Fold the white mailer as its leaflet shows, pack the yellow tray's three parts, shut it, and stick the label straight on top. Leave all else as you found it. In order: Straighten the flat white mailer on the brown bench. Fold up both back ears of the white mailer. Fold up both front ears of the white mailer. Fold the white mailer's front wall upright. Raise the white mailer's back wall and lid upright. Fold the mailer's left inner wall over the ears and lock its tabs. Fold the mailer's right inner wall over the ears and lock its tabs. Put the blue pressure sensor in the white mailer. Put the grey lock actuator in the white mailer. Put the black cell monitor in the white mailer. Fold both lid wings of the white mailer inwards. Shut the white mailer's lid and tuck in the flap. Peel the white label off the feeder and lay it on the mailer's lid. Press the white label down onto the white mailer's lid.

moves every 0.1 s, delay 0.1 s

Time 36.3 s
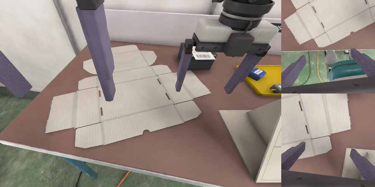C548 R543564314500600500600500494128e608510278 L470536284500600500600500494128e398484271 E504548

hold
E491498
E468493
E435487
E402480
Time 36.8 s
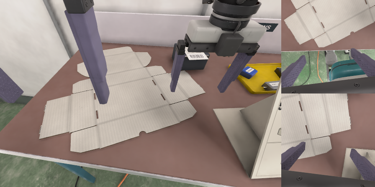C547 R537565317500600500600500501128e604510285 L466536282500600500600500502128e395484263 E499547

E377474
E364471
E365472
E380475
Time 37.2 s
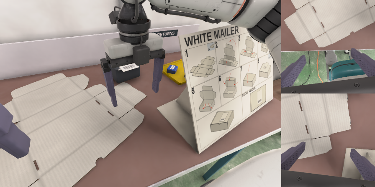C540 R488567323500600500586500552128e562513329 L445539257500600500586500552128e393486205 E469540

E408481
E443488
hold
hold
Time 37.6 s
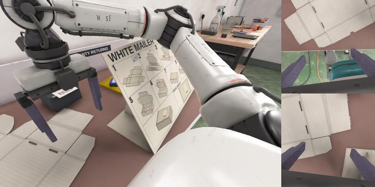C536 R454569311500600500560500580128e520514345 L439540234500600500560500580128e410488166 E447536

hold
hold
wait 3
R500497500 L500497500
R500492500e500492500 L500492500e500492500
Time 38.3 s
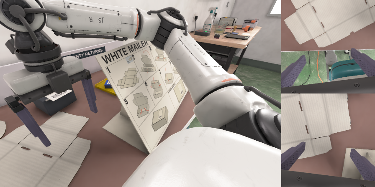C536 R452568310500600500558500581128e517514345 L438540232500600500558500581128e411488164 E446535

R500485500e500484500 L500485500e500484500
R500480500e500480500 L500480500e500480500
R500476500e500479500 L500476500e501479500
R500476500e500479499 L500476500e501479500
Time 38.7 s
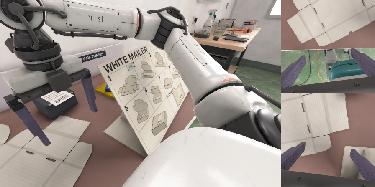C536 R452568310500600500558500581128e517515345 L438539232500600500558500581128e411489164 E446535

R500480500e500480500 L500479500e500480500
R500481500e500480500 L500481500e499480500
R500479500e500479500 L500479500e500479500
R500479500e500479500 L500479500e500479500
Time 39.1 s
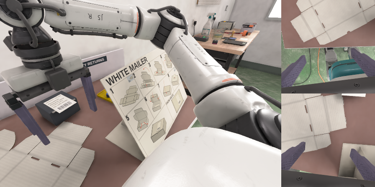C536 R452567310500600500558500581128e517515345 L438539232500600500558500581128e412489164 E446535

R500479500e500479500 L500479500e500479500
R500480500e500480500 L500480500e500480500
R500481500e500481500 L500481500e500481500
R500481500e500481500 L500481500e500481500
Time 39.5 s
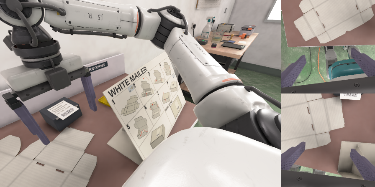C536 R452567310500600500558500581128e517515345 L438538232500600500558500581128e412489164 E446535

R500481500e500480500 L500481500e500481500
R500481500e500481500 L500481500e500481500
R500482500e500482500 L500482500e500481500
R500483500e500482500 L500483500e499481500
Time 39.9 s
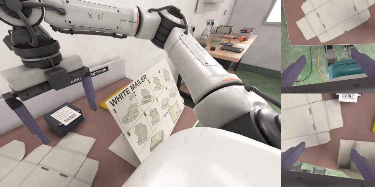C536 R452567310500600500558500581128e517514345 L438538232500600500558500581128e412488164 E446535

R500486500e500482501 L500486500e499481499
R500491500e500487501 L500491500e499486499
hold
hold
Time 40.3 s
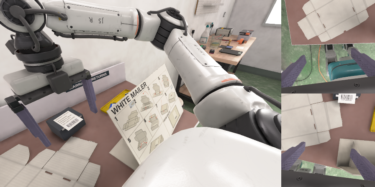C536 R452569310500600500558500581128e517515345 L438541232500600500558500581128e411488164 E446535

hold
hold
hold
E504501
E521507
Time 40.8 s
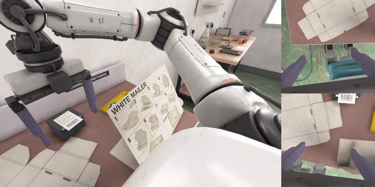C536 R452569310500600500558500581128e517514345 L438541232500600500558500581128e411488164 E446535

E551516
E584526
E613535
E631541
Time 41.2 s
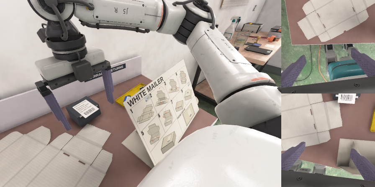C539 R468568318500600500572500570128e538513341 L440539244500600500572500570128e401487181 E456539

E635542
E626539
E604532
E571522
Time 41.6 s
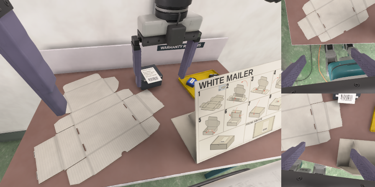C549 R521564323500600500598500520128e592510304 L457536276500600500598500520128e391483244 E489549

hold
hold
hold
hold
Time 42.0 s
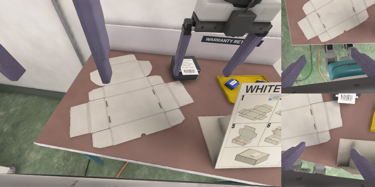C553 R542563316500600500600500495128e607508281 L469534285500600500600500496128e397482271 E503553

hold
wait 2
R496500502496511510460 L489516514500497500460
R492499504491523521460 L479532528500494500460
R492497509489527525460 L475538533500492500460
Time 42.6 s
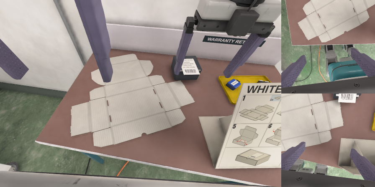C553 R541563317489599496598510483128e611512278 L466539290500600500600500498128e393487273 E503553

R494493512490527524500 L476537533500492500500
R496489515490527523460 L476536532501493500460
R499485519490528524460e519514481 L475536532501493500460e486520501
R503482523490528523460 L475537532501493501460e488518501
